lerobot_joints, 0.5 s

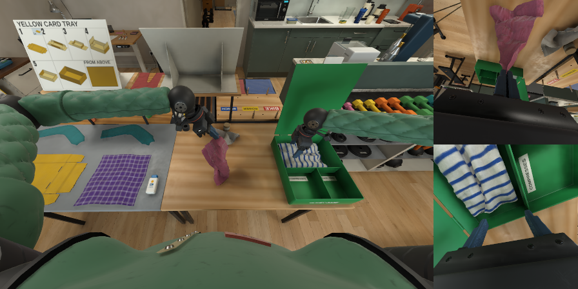R joints 90 73 -115 123 76 -69 -27, 579 -403 153, 0 0 -100, -98 18 0, 79. L joints 78 47 -87 133 82 -59 -5, 541 3 301, 0 -53 -85, 100 0 0, 2. Torso joints 831. Base. Head 0 52. Camera 138 -3 763, 61 0 -79, 0 -100 0
{"right_j1.pos": 90.5, "right_j2.pos": 73.2, "right_j3.pos": -114.8, "right_j4.pos": 123.4, "right_j5.pos": 75.7, "right_j6.pos": -69.5, "right_j7.pos": -27.0, "right_grip.pos": 72, "left_j1.pos": 77.7, "left_j2.pos": 46.6, "left_j3.pos": -87.2, "left_j4.pos": 132.9, "left_j5.pos": 81.8, "left_j6.pos": -59.4, "left_j7.pos": -4.8, "left_grip.pos": 2, "t1.pos": 831.2, "forward.pos": 0.0, "left.pos": 0.0, "turn_left.pos": 0.0, "pan.pos": 0.1, "tilt.pos": 51.9}

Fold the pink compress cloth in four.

{"right_j1.pos": 90.5, "right_j2.pos": 73.2, "right_j3.pos": -114.8, "right_j4.pos": 123.4, "right_j5.pos": 75.7, "right_j6.pos": -69.5, "right_j7.pos": -27.1, "right_grip.pos": 72, "left_j1.pos": 77.7, "left_j2.pos": 46.6, "left_j3.pos": -87.2, "left_j4.pos": 132.9, "left_j5.pos": 81.8, "left_j6.pos": -59.4, "left_j7.pos": -4.9, "left_grip.pos": 4, "t1.pos": 831.2, "forward.pos": 0.0, "left.pos": 0.2, "turn_left.pos": 0.0, "pan.pos": 0.0, "tilt.pos": 51.8}
